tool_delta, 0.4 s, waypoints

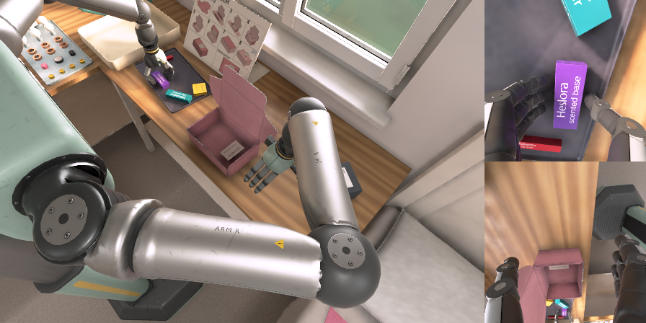R 104 716 375, -16 98 14, -72 -2 -69, 126, tips 0 -76 145, 23 74 147, 0 74 147, -23 74 147. L -345 890 924, 0 100 0, -77 0 -64, 54, tips 0 36 145, 23 -35 147, 0 -35 147, -23 -35 147. Base. Camera 1696, 3 87 49, 100 -3 0

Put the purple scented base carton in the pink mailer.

R501500500t500500500i500500500m500500500r500499500 L500500505500500500495t500497500i500504500m500504500r500504500 B500500500
